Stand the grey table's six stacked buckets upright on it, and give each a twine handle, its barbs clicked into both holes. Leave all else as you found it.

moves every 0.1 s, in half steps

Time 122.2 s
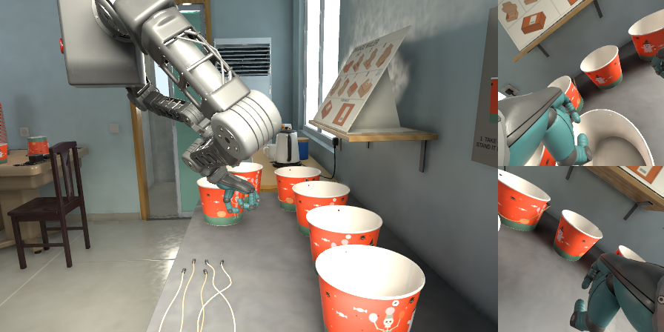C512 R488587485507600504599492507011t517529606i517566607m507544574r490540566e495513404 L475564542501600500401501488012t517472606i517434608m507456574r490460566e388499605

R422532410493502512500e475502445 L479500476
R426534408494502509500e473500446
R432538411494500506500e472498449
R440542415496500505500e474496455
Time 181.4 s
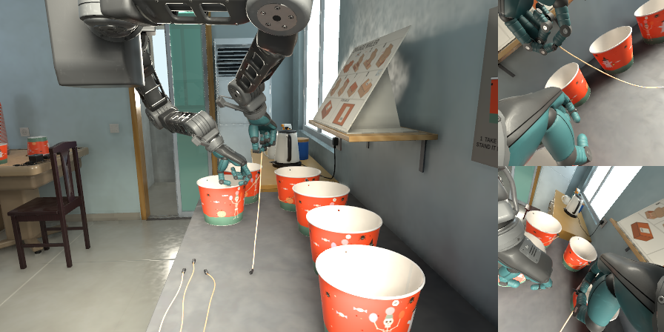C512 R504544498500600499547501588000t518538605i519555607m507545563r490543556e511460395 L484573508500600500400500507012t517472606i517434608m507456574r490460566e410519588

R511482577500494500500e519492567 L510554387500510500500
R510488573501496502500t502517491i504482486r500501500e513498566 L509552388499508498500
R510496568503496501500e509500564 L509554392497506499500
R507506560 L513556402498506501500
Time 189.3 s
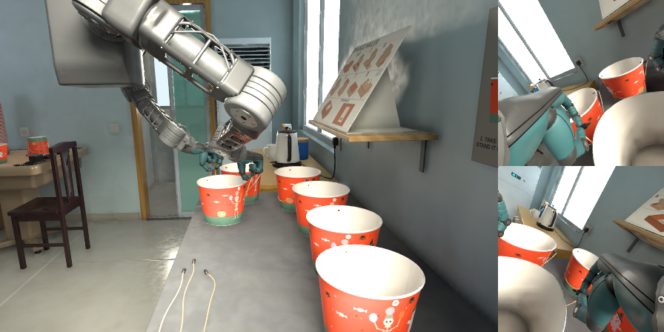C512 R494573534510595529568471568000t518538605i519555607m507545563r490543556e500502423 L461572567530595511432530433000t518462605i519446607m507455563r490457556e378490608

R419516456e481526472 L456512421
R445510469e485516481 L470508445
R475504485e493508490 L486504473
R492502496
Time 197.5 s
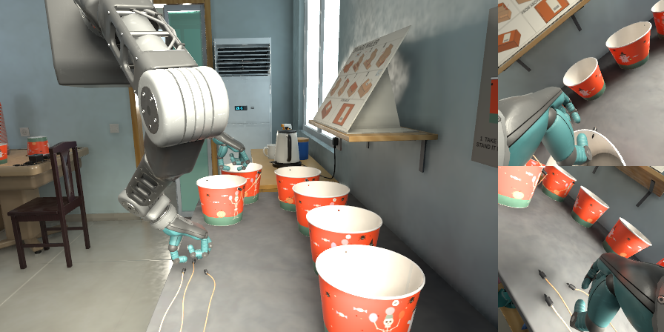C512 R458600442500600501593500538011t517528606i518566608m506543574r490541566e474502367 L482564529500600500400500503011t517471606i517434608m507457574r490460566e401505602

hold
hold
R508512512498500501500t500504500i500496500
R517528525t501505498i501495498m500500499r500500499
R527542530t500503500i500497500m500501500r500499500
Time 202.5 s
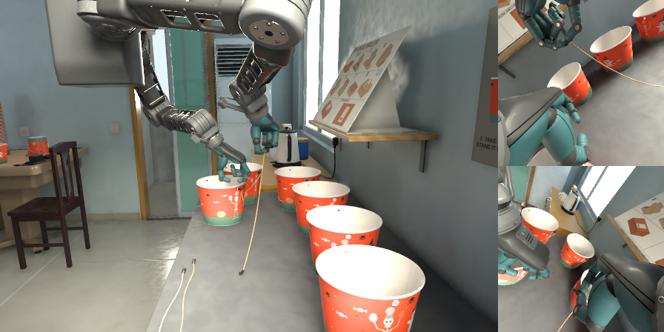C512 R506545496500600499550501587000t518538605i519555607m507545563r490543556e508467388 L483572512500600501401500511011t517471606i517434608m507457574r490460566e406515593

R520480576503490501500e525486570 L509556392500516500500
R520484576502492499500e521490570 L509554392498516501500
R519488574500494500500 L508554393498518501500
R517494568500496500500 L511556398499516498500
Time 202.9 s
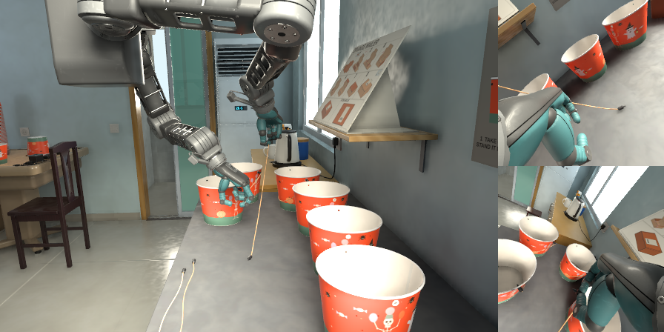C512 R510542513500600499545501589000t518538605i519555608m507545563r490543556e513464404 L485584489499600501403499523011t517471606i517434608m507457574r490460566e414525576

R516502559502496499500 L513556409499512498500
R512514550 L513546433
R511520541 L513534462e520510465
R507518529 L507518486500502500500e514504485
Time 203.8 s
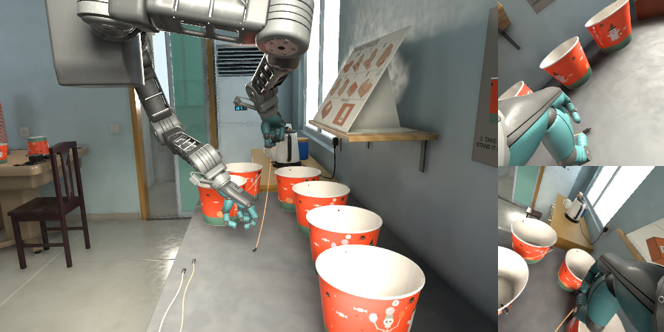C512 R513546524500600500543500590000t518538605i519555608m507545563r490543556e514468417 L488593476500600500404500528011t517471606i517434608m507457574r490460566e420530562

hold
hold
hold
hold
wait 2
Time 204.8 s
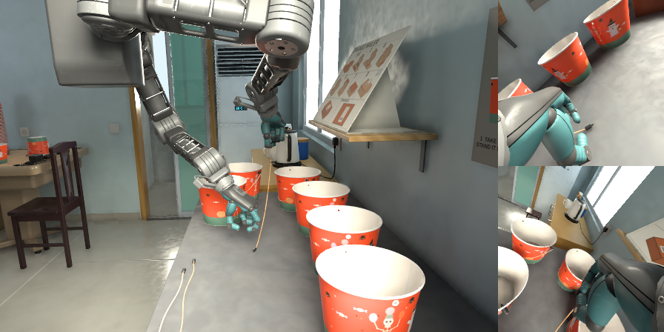C512 R513546524500600500543500590000t518538605i519555608m507545563r490543556e514468417 L491598480500600500405500532011t517471606i517434608m507457574r490460566e421529564

L520532523498508501500
L516524516
L506512506499502498500
L501504502
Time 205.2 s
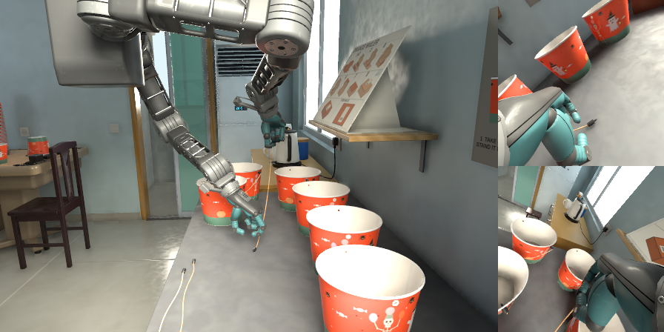C512 R514546524500600500543500590000t518538605i519555608m507545563r490543556e514468417 L494602483500600500406500535011t517471606i517434608m507457574r490460566e422528566

hold
hold
L504510488501502502500t501496500i501504500
L509522477501506502500t501495499i501505498r500500499
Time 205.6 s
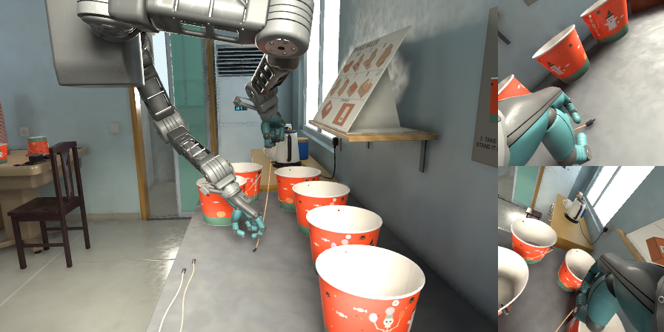C512 R513546524500600500543500590000t518538605i519555608m507545563r490543556e514468417 L494604482499600500407499537008t517470606i518436608m507457574r490460566e423528565

L519534475500508500500t500497500i500503500r500500501
R500500500 L526540485502506499500t501496498i501506498m500500499r500500499
L523534494t500500501i500500501m500500501r500500501
L516522499500502500500t501497499i501505498m500500499r500500499e515496487
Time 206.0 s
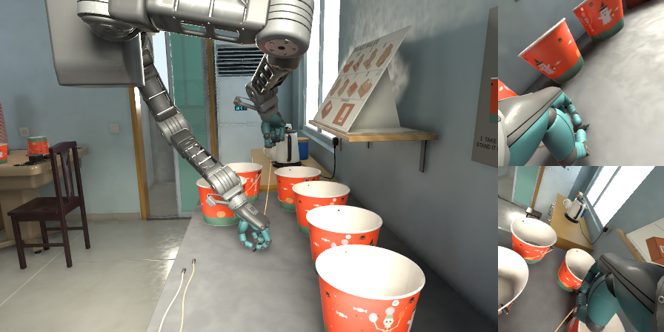C512 R513546524500600499543500590000t518538605i519555608m507545563r490543556e514468417 L499611479500600501408499540002t518466606i518440607m507457574r490460566e427529558

L511514502t499502501i499497501m499500501r500500501e514496495
L508508502e507498496
Rt502516491i504481484 Lm500500501e501500497
L498504501
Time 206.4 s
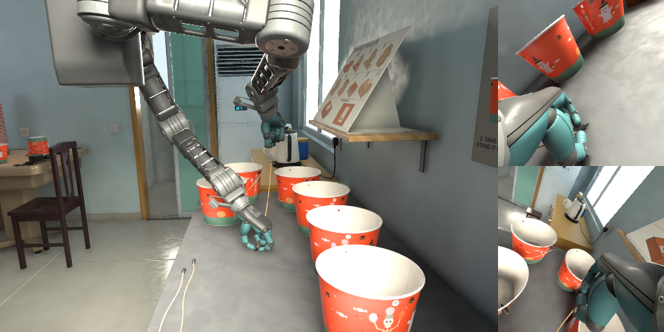C512 R513546524500600500543500590000t518538605i519555608m507545563r490543556e514468417 L500612479500600501409499540004t517467606i518440607m506457574r490460566e429528557

Li499498502
Li499497502
hold
Li499497502
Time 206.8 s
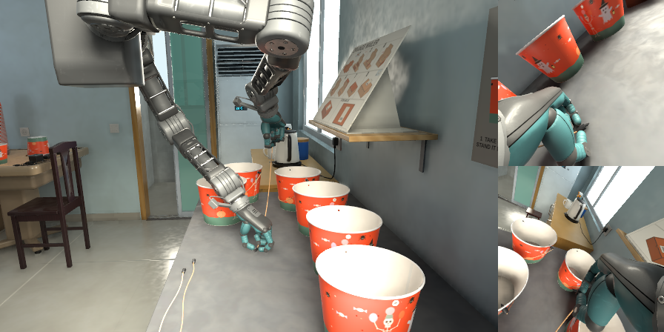C512 R513546524500600500543500590000t518538605i519555608m507545563r490543556e514468417 L500612479500600500409500540004t517467606i518440607m506457574r490460566e429528557

hold
Li499496503
hold
Lt500496500i500502502
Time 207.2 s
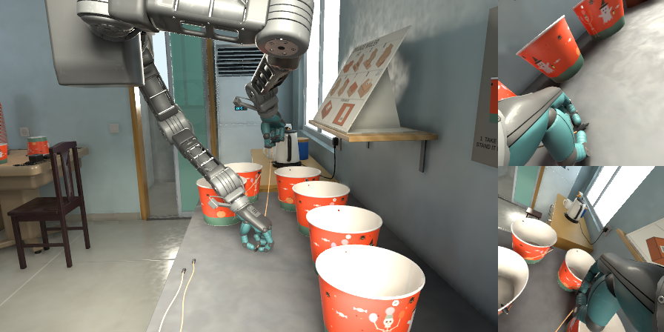C512 R513546524500600500543500590000t518538605i519555608m507545563r490543556e514468417 L500612479500600500409500540004t517467606i518440607m506457574r490460566e429528557

Li500504501
hold
Lt500498500i500505500
Lt500498500
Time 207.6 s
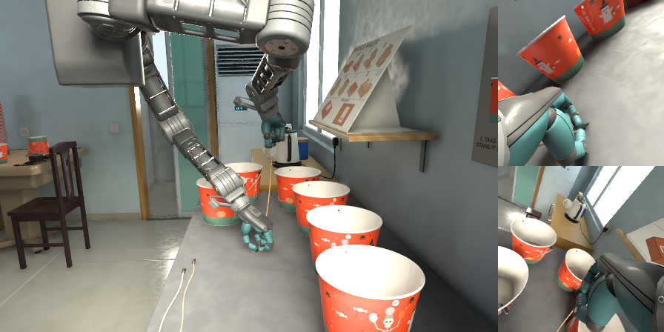C512 R514546524500600500543500590000t518538605i519555608m507545563r490543556e514468417 L500612479500600500409500540000t517464606i519443608m506457574r490460566e429528557

Lt501499498i501503498r500500499
Lt502491494i502510494m500500497r500500497
Lt503483489i504516489
Lt502482489i504516489m500500497r500500497
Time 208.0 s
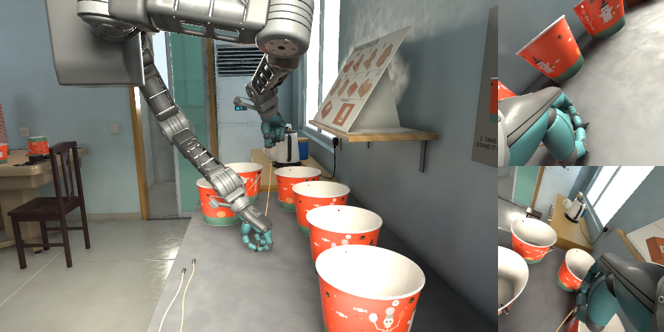C512 R514546524500600500543500590000t518538605i519555608m507545563r490543556e514468417 L500612479500600500408500540000t518463605i519445607m507457572r490460564e429528557

Lt502481489i504518489m500500497r500500497
Lm500500497
Rt503516492i505481483 L498502501i504518488m500500497r500500497
Lt502481488m500500497
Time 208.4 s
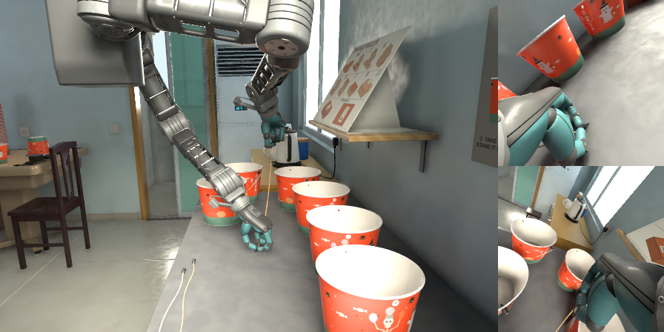C512 R513546524500600500543500590000t519538605i519555607m507545563r490543556e514468417 L500612479500600500408500540000t518463606i519445607m507457568r490460560e429528557

L497502502500500500500m500500497r500499497
L497498502
L498490501m500500497r500499498
R503500498 L500478500
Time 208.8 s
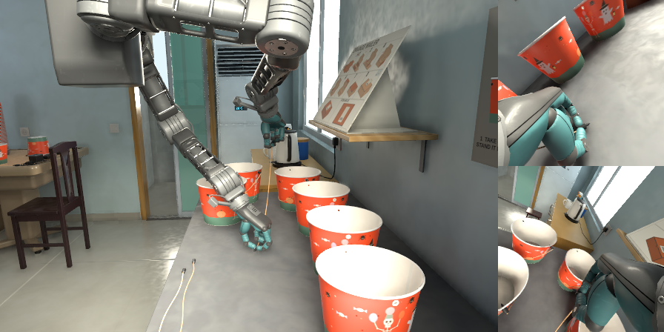C512 R513546524500600500543500590000t519538606i519555607m507545563r490543556e514468417 L500611479500600500408500540000t518462606i519445608m507457564r490459557e428528558

R516502492500502500500 L494462502m500499498r500499498
R528508481502508499500 L488448508500498500500
R537514458505520497500e495512457 L486424526499490496500e482490548
R537520434510530493500e488524433 L491408547497482492500
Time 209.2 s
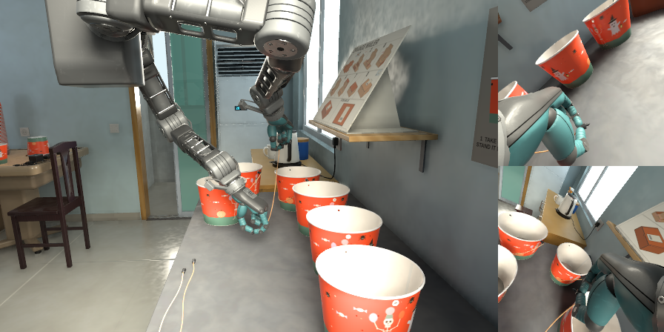C512 R520548518502600502553497585000t519538606i519555607m507545563r490543556e513469412 L498597483502600500407502536000t518462605i519445608m507456563r490458556e426527565

R528526416512540489500e478540418 L506414576497472488500
R517528407512546489500e469548415 L519426596497464485500
R515526408514548488500e464546418 L524432607496458483500
R519526410514548488500e462542429 L528432609497456481500
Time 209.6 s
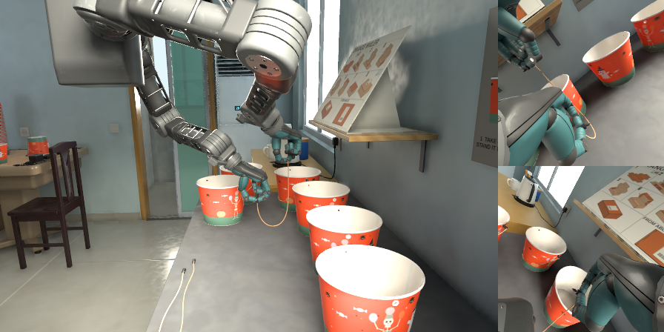C512 R525553498513599510577484562000t519538606i519555607m507545563r490543556e507478394 L502580504514599499401514509000t518462605i519445608m507456563r490458556e417523578

R519526410514546488500e460538438 L524428607497456481500
R519528407512546489500e461532442 L523426605497458481500
R517528407510542490500e460524445 L525432604496462483500
R515526415509534492500e465514451 L528444599497468485500
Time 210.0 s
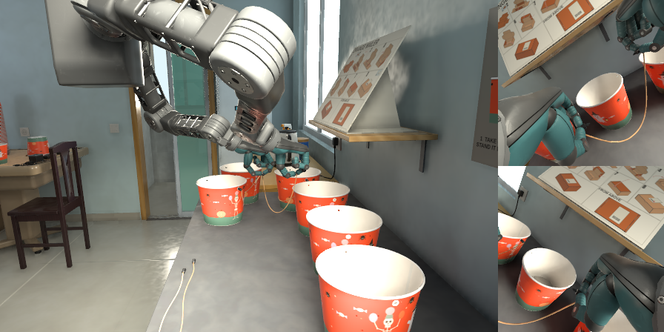C512 R529559478524596513591473532000t519538606i519555607m507545563r490543556e498485380 L508565526527596501406526479000t518462605i519445608m507456563r490458556e409519587

R511522442507520496500e476506468 L527468569499480491500
R512522475503508498500t501516492i505481483 L526494535498492497500
R523534506507500500500 L542518512495500496500
R539548529508496502500 L564534502492502496500
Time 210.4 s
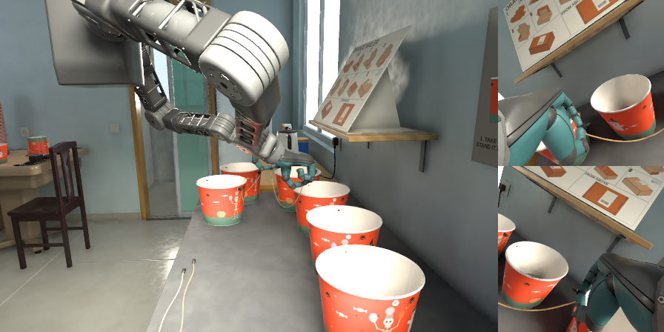C512 R533566475525595517592471526000t519538606i519555607m507545563r490543556e495487377 L516565534530595500408529473000t518462605i519445608m507456563r490458556e409518589

R559546547507496503500 L586540495491502497500
R575536558506498501500e527518564 L600534490493504497500
R584526559e528512570 L608526492
R581518556e524508568 L603518495
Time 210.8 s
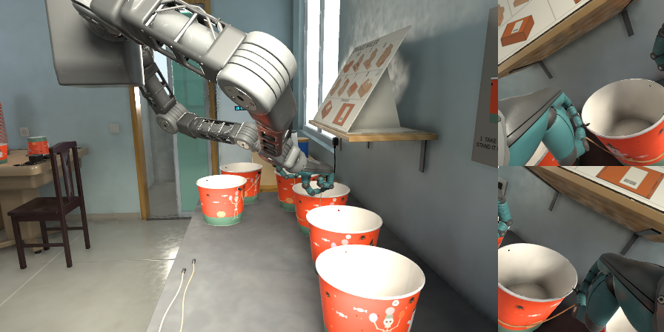C512 R549573487524595520592471526000t519538606i519555607m507545563r490543556e500491390 L538572532531595495408529474000t518462605i519445608m507456563r490458556e423520580

R562512542e516506552 L579512495
R540506526e511502534 L549508498i504518486m500499499r500499500
R517504510 L521504498
R505502504 L507500500
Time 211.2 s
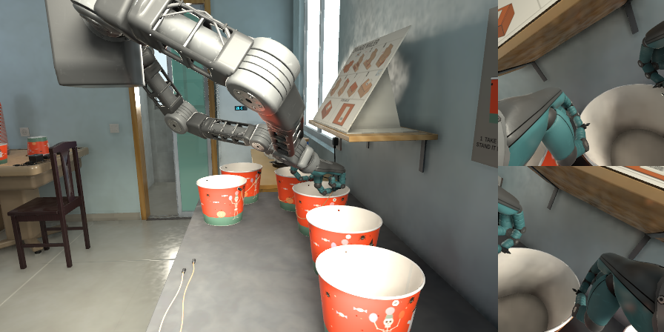C512 R557575492525595520592471526000t519538606i519555607m507545563r490543556e503492398 L547573531531595496408529474000t518462605i519445608m507455562r490457556e432520575

hold
L500500500
R501500494503500501500 L498500504
R507498481 L490498524500496500500
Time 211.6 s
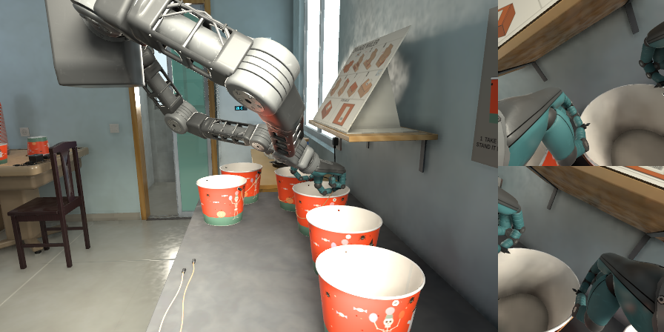C512 R557575491524595521592471526000t519538606i519555607m507545563r490543556e502492398 L547573532532595496408529474000t518462605i519445608m507455562r490457556e432520575

R511498471503500501500 L483498543498492501500
R513506469503506501500 L484506544498490501500
R513516469500512500500 L490514536500486500500t502480487i504520486e489500505
R510526479500516500500 L497526521500484500500
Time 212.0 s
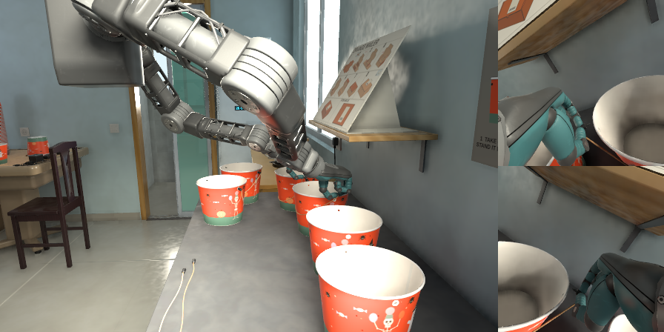C512 R560577485525595520593471520000t519538606i519555607m507545563r490543556e501493395 L544575541532595498411529465000t518462605i519445608m507455562r490457556e428520578

R506530491500514500500t501519487i504481487 L501532509500486500500
R500528500500508500500 L501528502500492500500
R499520503 L502520499
L501510497
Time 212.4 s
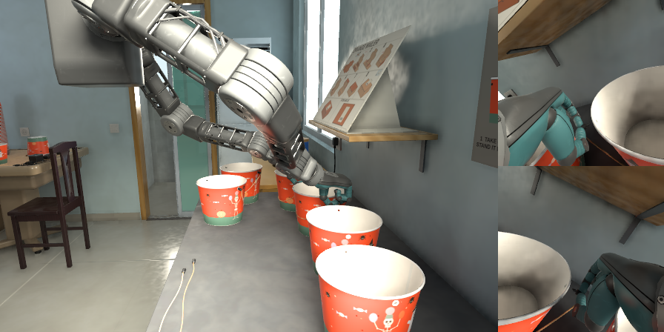C512 R560582485526595519594471515000t519538606i519555608m507545563r490543556e500496397 L545580542532595499413529461000t518462606i519445608m507455562r490457556e428522574

R499502506 L501504494
R493500519e507500517 L505500479
R490500528 L509500470
R495498521
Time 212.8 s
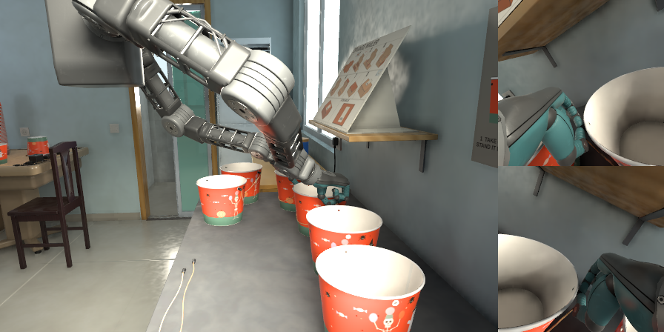C512 R559582488527595519594471515000t518538606i519555608m507545563r490543556e500497400 L546580538532595500413529460000t517462605i519445608m507455562r490457556e430522571

L502500489
R497500507500500500500
L501500494
hold
hold
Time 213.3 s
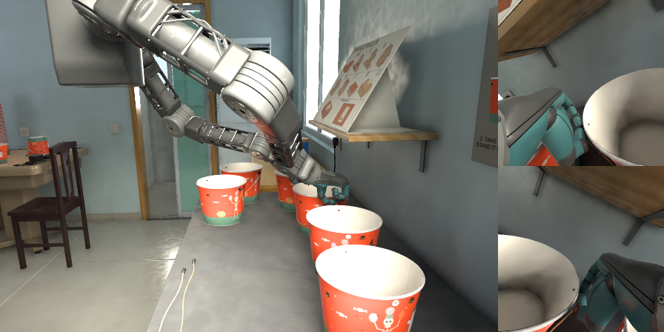C512 R559582488527595518594471514000t518538606i519555608m507545563r490543556e500497401 L546580538532595499413529460000t516462605i519445608m507455562r490457556e430523571

R494502509504504502500 L499502491496494498500
R493504512509508503500 L499504488492490496500
R490504514511510502500 L500504483489490495500
R489504519511508502500 L502504477489490495500
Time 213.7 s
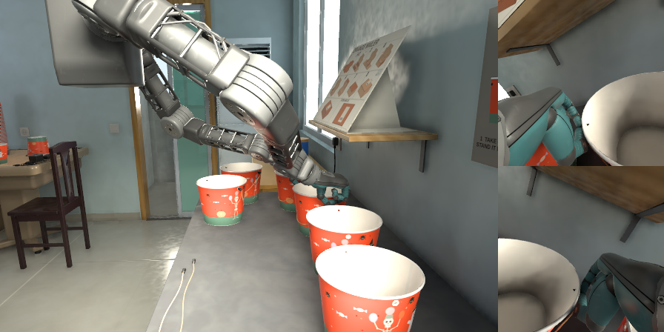C512 R559582489527594522595471507000t517539605i519555608m507545563r490543556e499499401 L546581537534594497416529454000t516461605i519445608m507455562r490457556e429524569

R487502523508506502500 L502502474
R487502523 L502502474496498498500
R487502523 L502502477
R486502522 L502502477
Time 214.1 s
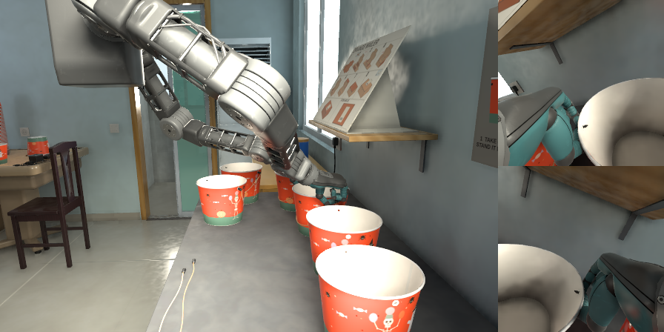C512 R559582491527593524596471503000t515539605i519555608m507545563r490543556e499500402 L547581535536593495419529450000t513461605i519445608m507455562r490457556e429525567

Rt506518488 L502502477500502500500
L501502480
R490502514498494501500 L500502486501506502500
R492502510496492501500 L499500491504508502500
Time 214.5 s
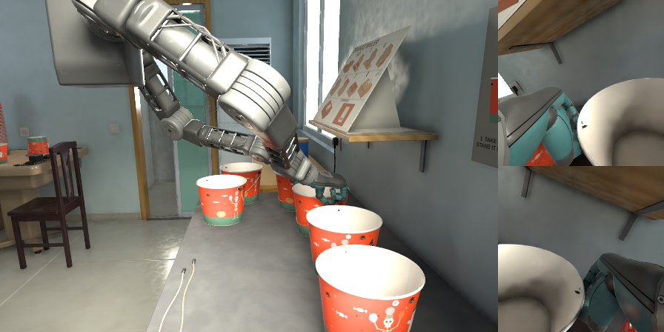C512 R559582491527593524596471503000t514539605i519555608m507545563r490543556e499500402 L547581535536593496418529450000t513461605i519445608m507455562r490457556e429525567

R494500506493490500500 L498500494507510503500
R495500503492490498500 L498500497508510504500
R495500503494492499500 L499500498507508503500
hold
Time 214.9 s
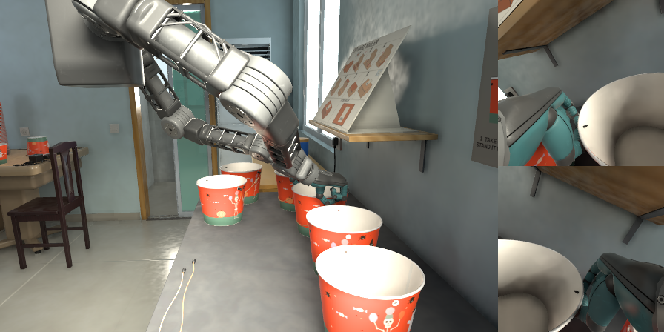C512 R559582490526594521595471511000t516539605i519555608m507545563r490543556e499499402 L546581536533594498415529457000t514461605i519445608m507455562r490457556e430524568

hold
hold
R498500504t502510495i502489494 Lt503490494i502511493
Rt501500500i500499500 L499500498t500499500i500501500
R498502501t500498500i500502500 Lt500502500i500498500e504496507
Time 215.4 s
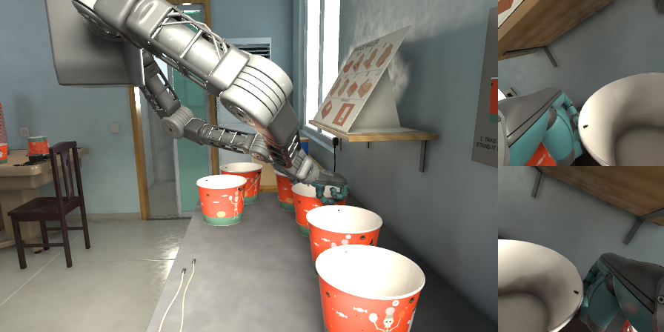C512 R559582490526594521595471511000t515538606i519556609m507545563r490543556e499499402 L546581536533594498414529457000t514462605i519444609m507455562r490457556e430524569

R499502498t500496500i500504500 L498502501t500504500i500496500
R500502493t500491500i499510499m500499503r500499502e503494498 L498502508t501510500i499490499m500501503r500501502
R503500486t502489501i499511499m500499506r500498506 L496500512t502511501i498489499m500502507r500502506
R506492484t502494501i499507499m500500507r500497507 L494490516t503506501i499494499m500501508r500503507
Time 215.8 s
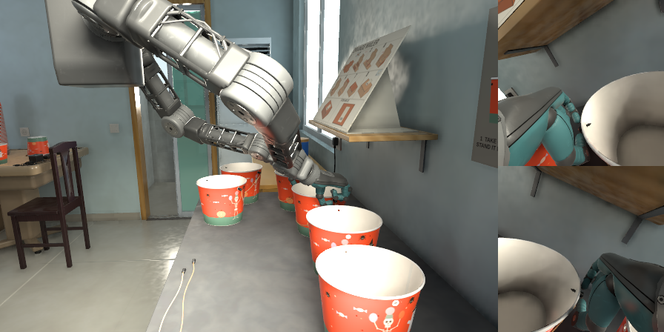C512 R559582488526594521595471512012t516528606i518566608m507543567r490541560e500498401 L546580537533594498414529457012t515472606i517434608m507456567r490459560e430523570

R503482483i499501500m500500506r500498506 L494480516m500501507r500502506
R497462485m500500505r500499504 L489462512i500501500m500500505r500500504
R487446487i500499500m500500504 L481448503r500500503
R462444487e503472462 L462446490
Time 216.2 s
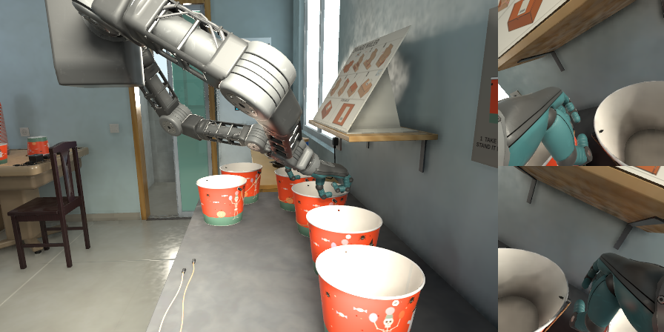C512 R557573485526594521595471511012t517528606i517566608m507544573r490540565e500494395 L542571539533594498414529457012t517472606i517434607m507457573r490460565e427522575

R439456485r500500501 L442454479m500500501
R435478486498500501500 L438472479499502503500
R436500488 L439486485502508506500e467492530
R418514486496502505500 L419490487505518514500e461480546
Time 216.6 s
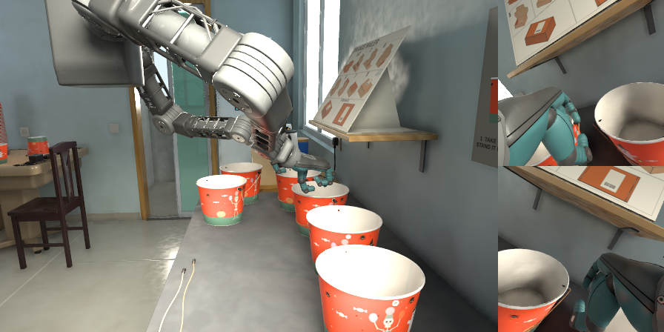C512 R543569482526595520595472512012t517528606i517566608m507544574r490540566e498492388 L528566535530595498412527462012t517472606i517434608m507457574r490460566e419522580

R392524479494502509500 L392492484506528520500e448470559
R377534475494502509500 L376494480506536527500e447462565
R378538474492504510500 L374494481507538529500e453456563
R381538474491504511500e477528494 L378494484506538527500
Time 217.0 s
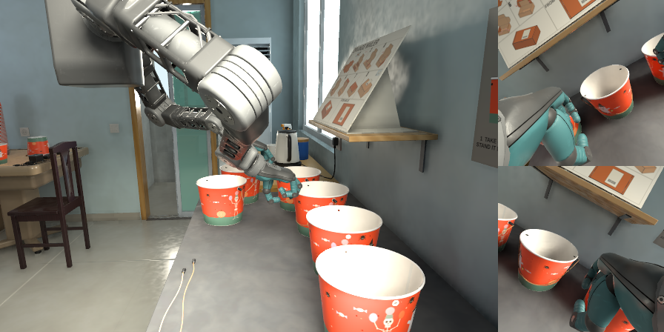C512 R516576476519597514597479510012t517528606i517566608m507544574r490540566e493497384 L501564531511599498401511487012t517472606i517434607m507457574r490460566e408514593

R378540474492504513500e474530498 L383494485507534524500
R378540474492504513500e473534499 L404496487505522518500
R378538474492504513500e471538503 L433498490502512511500
R378536474492504513500e467540505 L468500495
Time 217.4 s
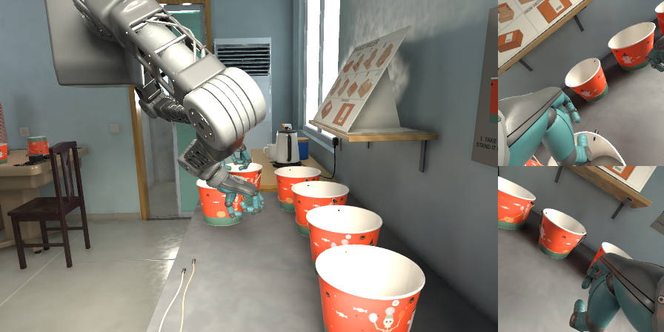C512 R489584470510599508599489509012t517528606i517566608m507544574r490540566e487504384 L482563529501600500400501502012t517472606i517434607m507457574r490460566e400507601

R377536475492504513500e465540509 L492500498499502503500
R377536475492502510500e462542511
R378536474492502510500e457544512
R382542471492504510500e453542513 L500502500
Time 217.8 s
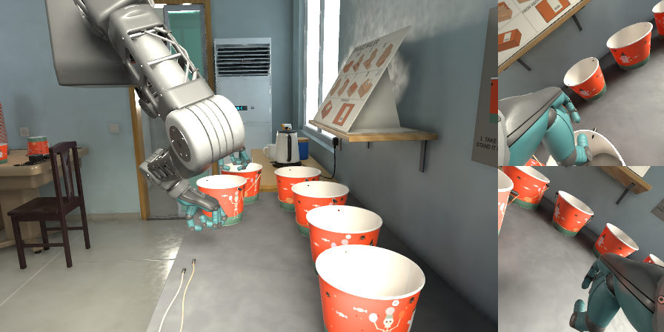C512 R462592464502600502600498507012t517528606i517566608m507544574r490540566e479513386 L482563529500600500400500502012t517472606i517434607m507457574r490460566e400506601

R392544472496502508500e453538513
R421542476498502504500
R453534481
R481520489498500501500
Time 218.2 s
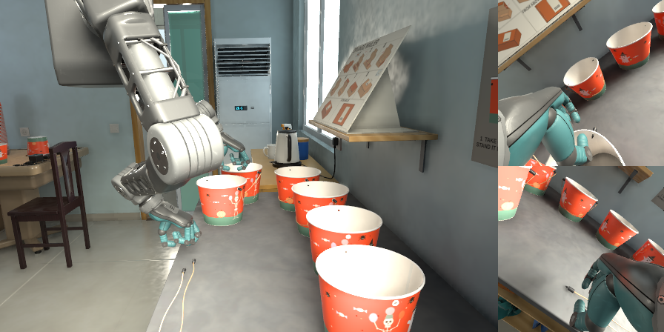C512 R447600459500600501600500505012t517528606i517566608m507544574r490540566e470520388 L482563529500600500400500502012t517472606i517434607m507457574r490460566e400506601

hold
R500500500
hold
R501502502t500504500i500496500
R510514510500498500500t500505498i501495498r500500499
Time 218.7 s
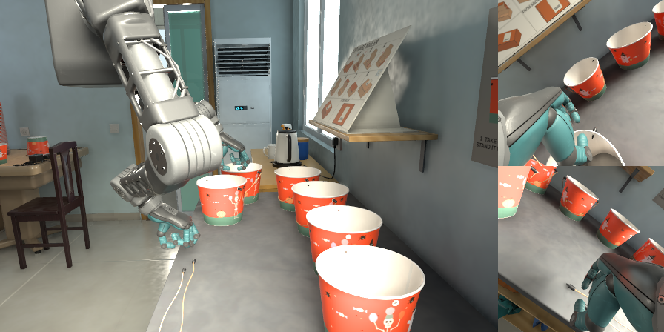C512 R447601460500600500600500506009t517530606i518564608m507544574r490540566e470520388 L482563529500600500400500502012t517472606i517434607m507457574r490460566e400506601

R520528518t500504500i500496500r500501500
R530542516500498500500t501505498i501495498m500500499r500501499
R533550509t500500501i500500501m500500501r500500501e510502518
R529542500t501503499i501496499m500500499r500500499
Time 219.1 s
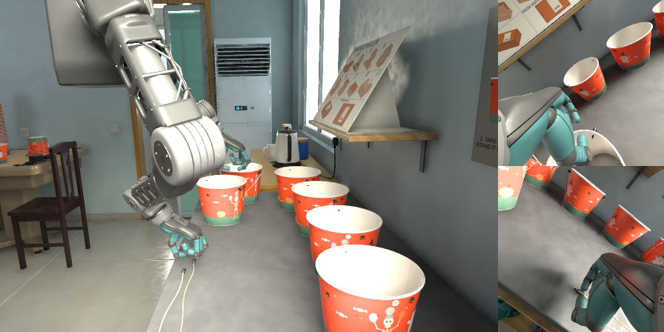C512 R453610462500600500600500507003t518534606i518560607m507544574r490540566e471521391 L482563529500600500400500502012t517472606i517434607m507457574r490460566e400506601

R519526497t500497501i500501501m500500501r500500501
R511516495t500498501i500501501
R507510496t499498501i499503501
hold
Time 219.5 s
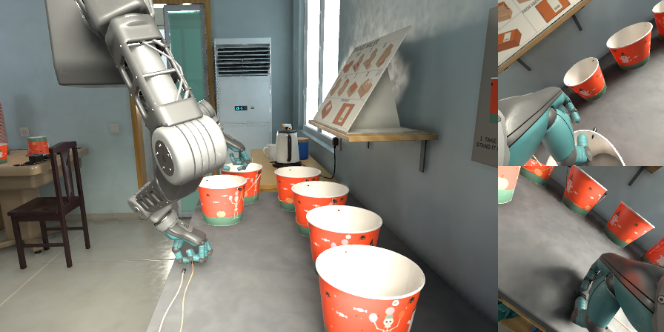C512 R455613462500600500600500507004t518532606i518560607m507544574r490541566e471521391 L482563529500600500400500502012t517472606i517434607m507457574r490460566e400506601

Ri499502501
hold
hold
Rt500505500i500497501
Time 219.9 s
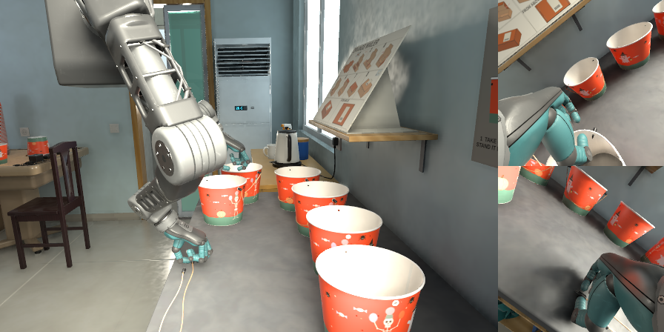C512 R455613462500600501600500507004t518533606i518560607m507544574r490541566e471521391 L482564529500600500400500502012t517472606i517434607m507457574r490460566e400506601

hold
Ri500496501
Ri500496501
Rt500500499i500498499r500500499
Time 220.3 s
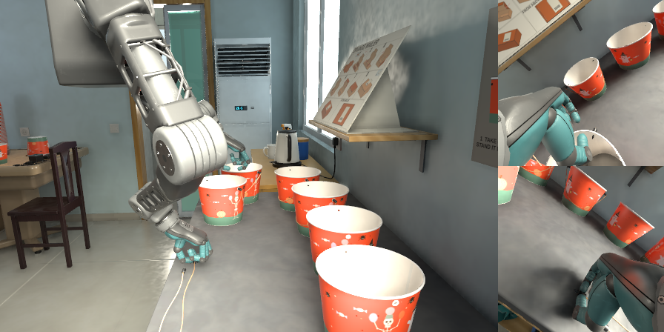C512 R456613462500600501600500507000t517536606i518557608m507544574r490541566e471521391 L482563529500600500400500502012t517472606i517434607m507457574r490460566e400506601

Rt501509494i502491494m500500497r500500497
Rt502516489i503485489
Rt503518489i504484490m500500497r500500497
Ri504482489m500500497r500500497
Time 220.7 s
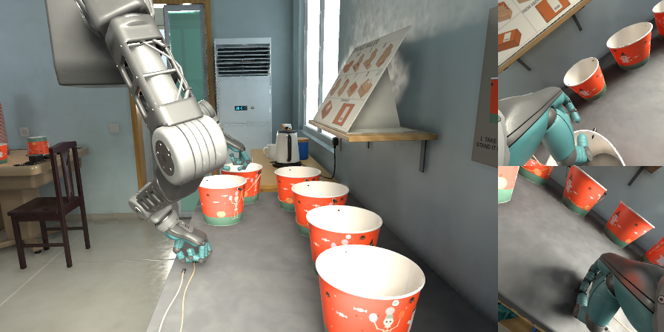C512 R455613462500600501600500507000t518538604i519556606m507544571r490541563e471521391 L482563529500600500400500502012t517472606i517434607m507457574r490460566e400506601

Rm500500497
Rt502517490m500500497r500500497
Rm500500497
R499500498m500500497r500501497
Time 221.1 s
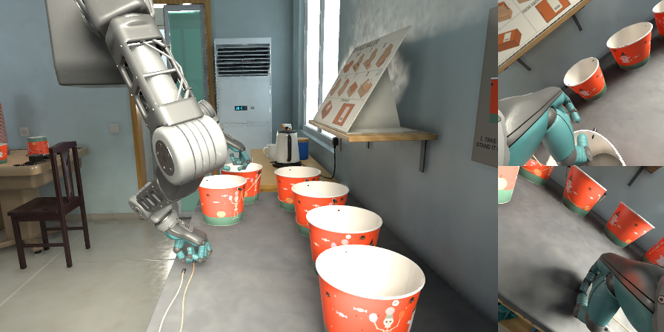C512 R455613462500600501600500507000t518538605i519555607m507544568r490541560e471521391 L482563529500600500400500502012t517472606i517434607m507457574r490460566e400506601

hold
R499494498i504483488m500500497r500501498
R497486499
R501476502500498500500m500501498r500501498
